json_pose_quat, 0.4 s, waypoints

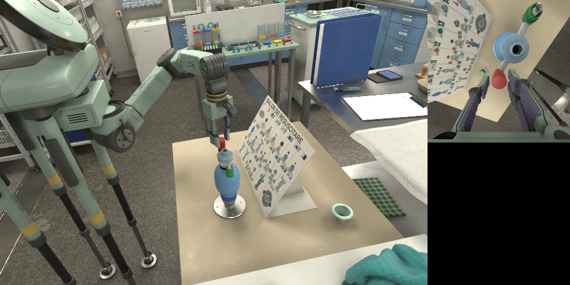R 594 -118 267, 0 0 -100, -90 -44 0, 37. Base. Camera 493 -862 767, 8 82 -57, 98 -16 -10
{"arm": {"position": [0.594, -0.118, 0.267], "rotation": [0.000, -0.849, 0.528, 0.002], "gripper": 0.037}, "base": [0.000, 0.000, 0.000]}

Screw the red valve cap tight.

{"arm": {"rotation": [-0.001, -0.997, 0.083, 0.001]}}
